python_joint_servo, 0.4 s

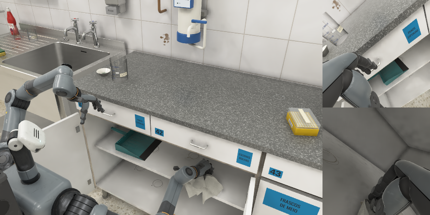R joints 24 50 -23 81 1 -37 59, 736 -444 468, 49 -16 -86, 82 -25 52, 0, tips 15 30 122, 23 42 122, 6 43 122, -13 47 121. L joints 121 61 -60 97 -84 104 -115, 413 20 867, 0 0 -100, -100 0 0, 96, tips 17 13 122, 29 -106 123, 6 -107 125, -18 -107 121. Torso joints 174. Camera -314 -818 1544, 72 45 -52, 52 -85 -2
right.servo_j([0.418, 0.865, -0.396, 1.406, 0.019, -0.649, 1.026])
right.gripper.move(0.000)
right.move_thumb(0.015, 0.030, 0.122)
right.move_index(0.023, 0.042, 0.122)
right.move_middle(0.006, 0.043, 0.122)
right.move_ring(-0.013, 0.047, 0.121)
left.servo_j([2.115, 1.062, -1.050, 1.695, -1.460, 1.823, -2.005])
left.gripper.move(0.096)
left.move_thumb(0.017, 0.013, 0.122)
left.move_index(0.029, -0.106, 0.123)
left.move_middle(0.006, -0.107, 0.125)
left.move_ring(-0.018, -0.107, 0.121)
torso.move(0.174)

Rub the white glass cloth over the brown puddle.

right.servo_j([0.367, 0.992, -0.360, 1.303, 0.196, -0.466, 0.937])
right.move_thumb(0.020, 0.052, 0.113)
right.move_index(0.022, 0.030, 0.115)
right.move_middle(0.006, 0.038, 0.120)
left.servo_j([2.115, 1.060, -1.050, 1.693, -1.460, 1.823, -2.007])
